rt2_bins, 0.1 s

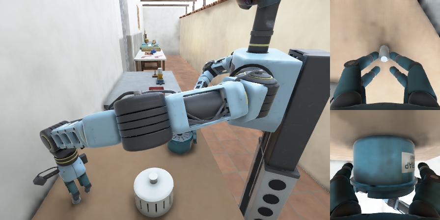R 303 27 57, 7 91 -41, -100 7 0, 112, tips 19 -73 127, 19 74 126, -19 74 126, -19 -74 126. L 543 422 42, 0 0 -100, 93 -36 0, 19, tips 19 16 132, 19 -20 132, -19 -19 132, -19 19 132. Base. Camera 134 656 525, 33 -83 -45, -93 -37 -1

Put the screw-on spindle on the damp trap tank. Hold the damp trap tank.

0 128 128 128 128 128 128 0 128 130 129 128 127 129 128 127 129 128 129 129 128 128 128 128 128 128 247 128 127 128 128 127 128 128 127 128 128 129 128 128 128 128
